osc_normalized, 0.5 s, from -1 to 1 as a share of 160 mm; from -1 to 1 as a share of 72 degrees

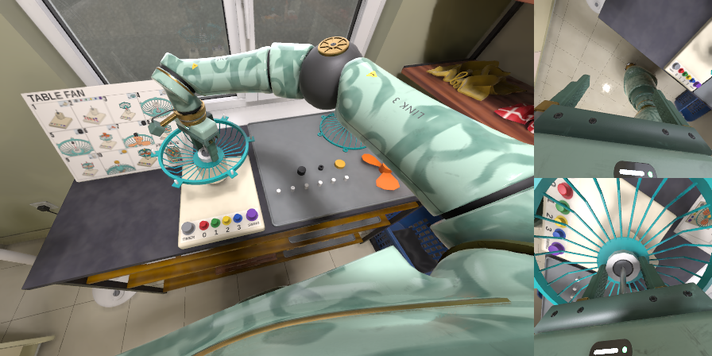R 549 31 170, 1 0 -100, 82 57 0, 55. L 305 417 386, 0 -1 -100, 28 -96 0, 110. Base. Head -18 55. Camera 145 -23 557, 55 -18 -82, -32 -95 0

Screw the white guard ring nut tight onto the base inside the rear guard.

[0.000, -0.004, -0.002, -0.001, 0.002, -0.781, 0.19, 0.000, 0.000, 0.000, 0.000, 0.000, 0.000, -1.00, 0.000, 0.000, 0.000, 0.000, 0.000]
